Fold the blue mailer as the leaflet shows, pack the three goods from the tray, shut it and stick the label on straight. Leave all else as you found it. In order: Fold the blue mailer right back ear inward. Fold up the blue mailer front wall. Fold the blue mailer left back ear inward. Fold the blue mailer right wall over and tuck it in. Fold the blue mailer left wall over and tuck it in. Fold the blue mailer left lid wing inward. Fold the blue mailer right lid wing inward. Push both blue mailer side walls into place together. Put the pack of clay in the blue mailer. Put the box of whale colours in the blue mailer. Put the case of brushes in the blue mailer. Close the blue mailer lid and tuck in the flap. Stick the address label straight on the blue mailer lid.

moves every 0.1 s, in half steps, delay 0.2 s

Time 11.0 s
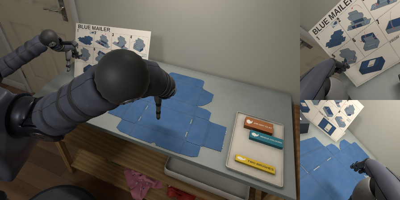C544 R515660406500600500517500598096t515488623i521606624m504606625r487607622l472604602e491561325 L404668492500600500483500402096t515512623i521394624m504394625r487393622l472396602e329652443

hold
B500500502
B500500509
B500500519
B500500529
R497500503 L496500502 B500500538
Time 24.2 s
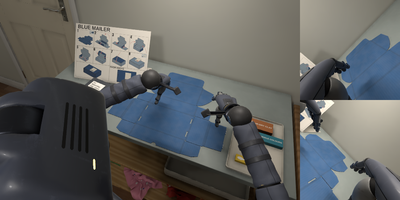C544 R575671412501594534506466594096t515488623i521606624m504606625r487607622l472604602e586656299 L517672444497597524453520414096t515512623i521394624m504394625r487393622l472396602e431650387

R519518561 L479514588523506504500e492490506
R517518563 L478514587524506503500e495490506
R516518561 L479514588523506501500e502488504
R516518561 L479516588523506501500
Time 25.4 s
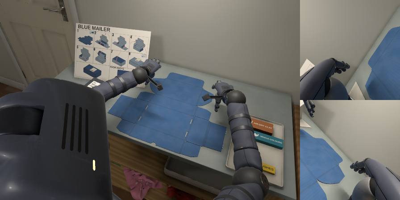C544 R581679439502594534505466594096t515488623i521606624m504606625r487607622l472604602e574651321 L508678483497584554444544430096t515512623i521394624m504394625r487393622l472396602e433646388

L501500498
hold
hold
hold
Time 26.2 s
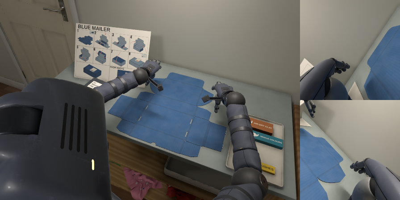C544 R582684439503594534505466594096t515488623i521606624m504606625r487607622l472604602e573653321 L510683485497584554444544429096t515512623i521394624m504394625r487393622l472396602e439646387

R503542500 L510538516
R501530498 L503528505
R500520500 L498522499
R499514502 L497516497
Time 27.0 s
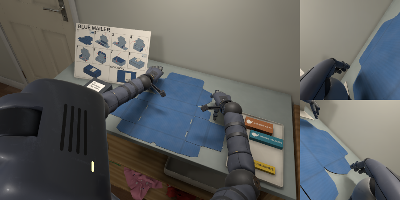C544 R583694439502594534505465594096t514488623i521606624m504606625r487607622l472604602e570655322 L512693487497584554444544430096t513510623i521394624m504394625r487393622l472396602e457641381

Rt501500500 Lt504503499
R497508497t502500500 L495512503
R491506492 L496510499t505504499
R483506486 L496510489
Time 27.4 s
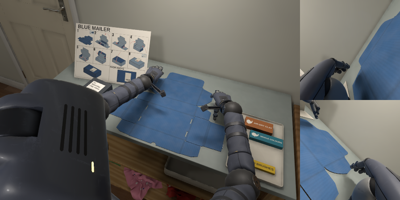C544 R583694439502594534505466594096t514489623i521606624m504606625r487607622l472604602e570656321 L513693487497584554444543430096t513511623i521394624m504394625r487393622l472396602e456641381

R478506483t503498500 L496508478t506505499
R480506480 L494508473t507506499e439532513
R484506481t503497499e513512476 L493508475t507506498e450524509
R489504485 L494510482t507505498
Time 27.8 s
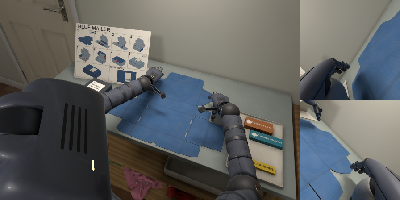C544 R579694435503594534505466594096t515489623i521606624m504606625r487607622l472604602e572659317 L512693484497584554444544430096t513511623i521394624m504394625r487393622l472396602e444648385

R495504490 L495510488
R500504494 L498510493t506504499
R500504497t501498500 L497508497
R500504500
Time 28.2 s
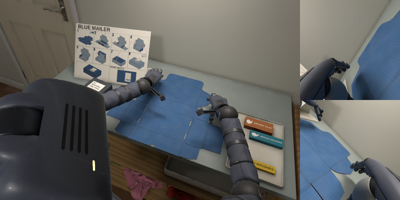C544 R577694433502594534505466594096t516488623i521606624m504606625r487607622l472604602e574660315 L512693481497584554444544430096t515512623i521394624m504394625r487393622l472396602e440650385

Rt500498499
hold
R494506482 L493512481
R487504451t500499500 L485510450
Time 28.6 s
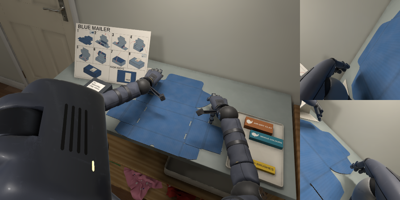C544 R577694433502594534505466594096t516487623i521606624m504606625r487607622l472604602e574660314 L512692481497584554444543430096t515512623i521394624m504394625r487393622l472396602e439650385

R484504430 L478510431497502497500
R481504428 L475510428492506493500t506506498
R483504435t500498499 L477510438485512490500
R486504443 L481512446479516487500t504506498e431506501
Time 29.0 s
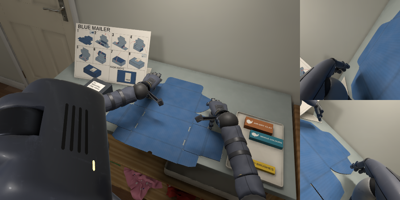C544 R574694421503594534505466594096t515488623i521606624m504606625r487607622l472604602e578665302 L508692469500585552443543430096t516511623i521394624m504394625r487393622l472396602e425656385

R488504453 L484512454481514489500t504505498e443500501
R490504462t502498499 L487512463487510491500e457502497
R494504476 L493510475490506494500t503504498
Rt503498500 L495510488493504496500t502503499
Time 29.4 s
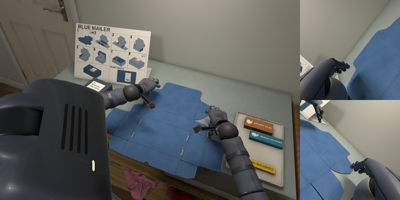C544 R571694411502594534505465594096t515488623i521606624m504606625r487607622l472604602e581667293 L506693459511590541439539431096t518514622i521394624m504394625r487393622l472396602e414656385

R501500498 L497506497494504495500t501502499
R502494501 L497498500491506495500
R503476503t499500499 L496480505488508492500t500501499
R509450505t498501500 L497456513482512490500t499500500
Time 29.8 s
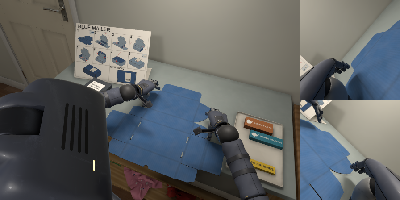C544 R571694409502594534505466594096t518486623i521606624m504606625r487607622l472604602e582667292 L506693457516592535438537431096t519515622i521394624m504394625r487393622l472396602e412655386

R509452505t497501500 L495456512485512490500t498497502
R505476504 L499476504492506493500t497496502
hold
hold
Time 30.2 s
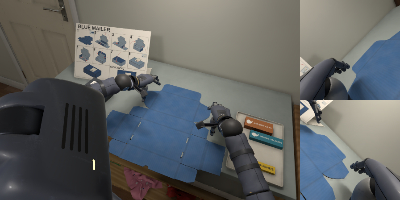C544 R572686410502594534505466594096t515487623i521606624m504606625r487607622l472604602e583664293 L506686459524594525435534432096t517513623i521394624m504394625r487393622l472396602e410649389

hold
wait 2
L498498499
hold
hold
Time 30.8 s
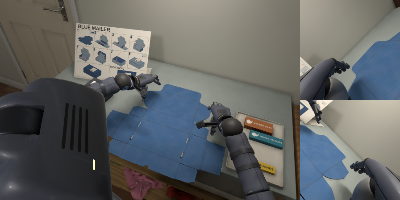C544 R572686410502594534505466594096t515487623i521606624m504606625r487607622l472604602e583664293 L506686459524594525435534432096t515512623i521394624m504394625r487393622l472396602e410649389

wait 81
Lt505497501i500497499m500499500
Lt533476502i501487494m500492499r500497499
Lt556446489i503478488m500478495r499488496l498496497
Lt553420469i505468477m500465486r497475488l494493495
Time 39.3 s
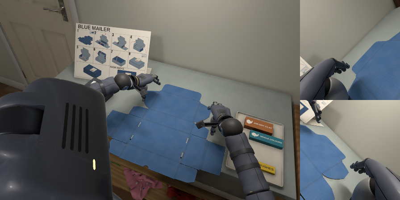C544 R572686410502594534505466594096t515487623i521606624m504606625r487607622l472604602e583664293 L506686459524594525435534432096t524507625i521391623m504392625r487393621l472396602e410649389

Lt517411453i505474479m500468484r496472484l491487489
Lt488433460i503484485m500479486r497480486l490484486
Lt480462476i501495494m500490491r498489491l493489489
Lt487486490i500497496m501493492r499493493l496494493
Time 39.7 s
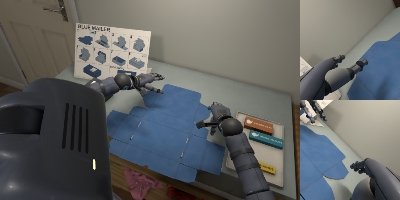C544 R572686410502594534505466594096t515487623i521606624m504606625r487607622l472604602e583664293 L506686459524594525435534432040t572411583i526360602m504354609r484363606l464386595e410649389

Lt493495498r499494493l499497496
Lt495498500l499495494
Lm500499499
Ll499496495
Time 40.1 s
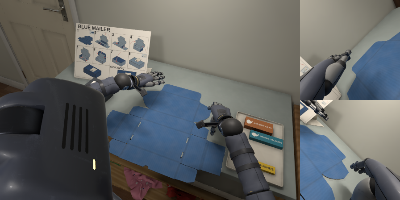C544 R572686410502594534505466594096t515487623i521606624m504606625r487607622l472604602e583664293 L506686459524594525435534432028t557397574i526360602m505347602r483356598l461381590e410649389

hold
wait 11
R507496504502502513500 L503512457503496500500
R518490507503502527500 L502522415505490497500
R522488508505502534500 L504526395507488495500
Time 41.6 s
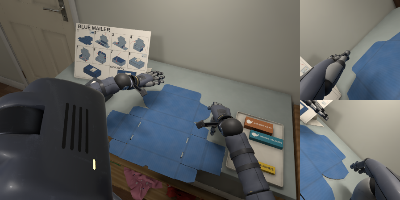C544 R573686411499594535507465594096t515487623i521606624m504606625r487607622l472604602e583664293 L506687456524594526436535431028t555396574i526360601m505347602r483355597l461379588e408651388

R519486509507500532500 L506522399507488495500
R521488510507500532500 L506524399505488497500e487552463
R521490510504502532500 L506526399505488497500e493550462
R521490510504502532500 L506526399507488495500e499552459
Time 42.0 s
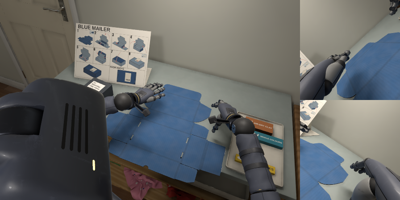C544 R576683413477589538516465592096t515487623i521606624m504606625r487607622l472604602e584663293 L507692434524591533444540428028t555396574i526360601m505347602r483355597l461379588e403664379

R518490510507502532500 L506526399507488495500e505554454
R518490510507502532500 L506524399505488497500e511552454
R519494509505502531500 L506524399505488497500e516550451
R519494509505502531500 L506526399507488498500e519550448
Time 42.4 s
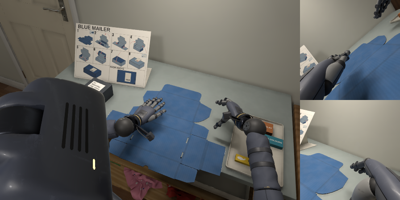C544 R580681415457580542526466591096t515487623i521606624m504606625r487607622l472604602e583663295 L508697412524589539453546425028t555396574i526360601m505347602r483355597l461379588e403675370

R515496510507502532500 L506526399507488498500e522548445
R515500510507504532500 L506526399507488495500e524546442
R514504512505504531500 L506526402507488495500e526542440
R514508512505506531500 L505532412505490497500e523536443
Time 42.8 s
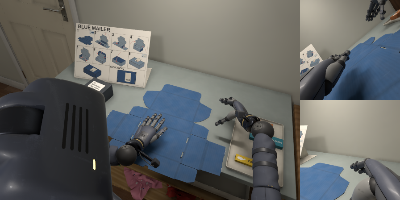C544 R583679418440566546535470589096t515487623i521606624m504606625r487607622l472604602e580665299 L509703391523586546461551423028t555396574i526360601m505347602r483355597l461379588e408685358

R514508512507506532500 L503542429504492498500e518528449
R511512512507508532500 L501554459503494500500e507516464
R509514514506508529500 L502558486503498500500e501508480
R509518514506508529500 L502546501508500497500
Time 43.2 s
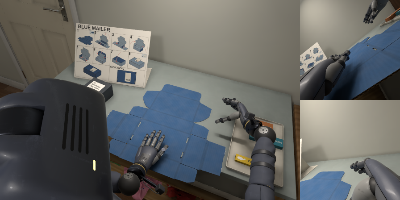C544 R585680420429548552546475586096t515487623i521606624m504606625r487607622l472604602e576667303 L510711376521584550467555423028t555396574i526360601m505347602r483355597l461379588e411692347

R509516514508508531500 L503528508517500493500
R508516512507508532500 L505518512525500490500
R504516514505508528500 L505518515532500488500i501498497
R480510520504502517500 L506516518532500488500i501497496
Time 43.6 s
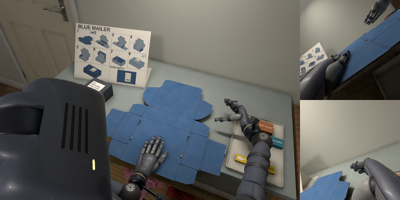C544 R587683423423528558555483582096t515487623i521606624m504606625r487607622l472604602e570669308 L510717377525576560471565430028t555396574i526359600m505347602r483355597l461379588e411692345

R455502524500496506500 L507514517528500490500l499498496
R437496530500494500500 L504510511517500493500i501497496
R430496532500494500500 Ll499498496
R431498530500492500500 Li501498496l500498496
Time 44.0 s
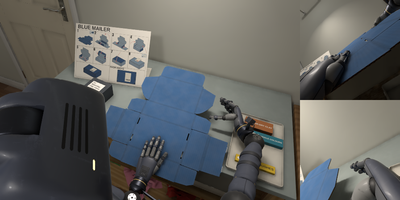C544 R579684428421521557556486582096t515487623i521606624m504606625r487607622l472604602e566670312 L512719380531560573477580444029t555396574i526358598m505347602r483355597l460379587e413693344

R441498525e487500512 Li501498496l500498496
R466498515500496500500e495498506 Li501498495l500498495
Li502497494l499498495
Li501497495l499499498
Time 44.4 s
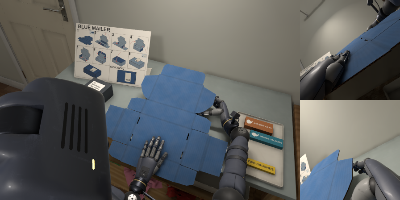C544 R566683433418521554552486584096t515487623i521606624m504606625r487607622l472604602e562670315 L512719380531560573477580444030t555396574i527356597m505347602r483355597l460377586e413693344

Li500501501m500501502l500500501
Li499502504l500502503
Lm500500501l500501502
hold
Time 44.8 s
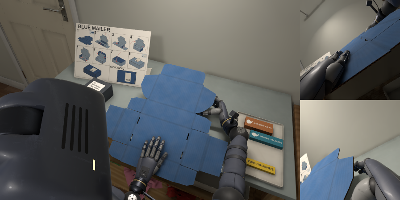C544 R566683433418521554552486584096t515487623i521606624m504606625r487607622l472604602e562670315 L512719380531560573477580444030t555396574i527355595m504347602r482355597l460377584e413693344

hold
Lm500499499
Lm500500499
Lt501501501m500501500
hold
